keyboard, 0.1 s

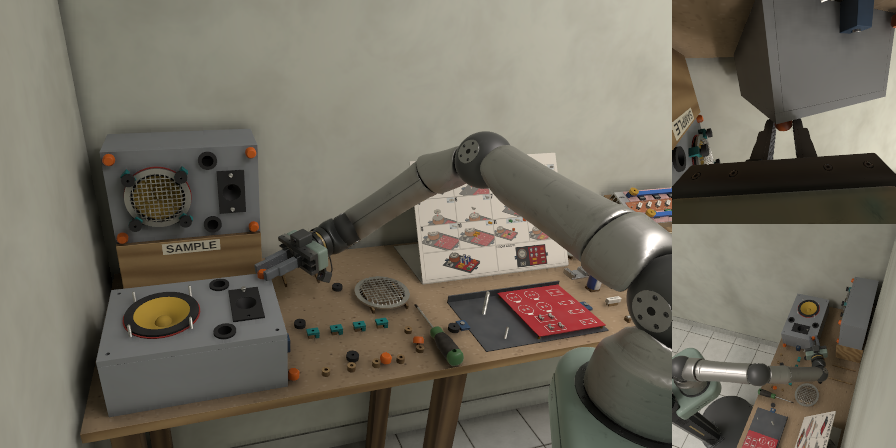R -122 537 851, -75 11 -66, 66 0 -75, 22. Base. Camera 670, 2 45 89, 100 -4 0

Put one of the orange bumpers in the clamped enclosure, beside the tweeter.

> z13
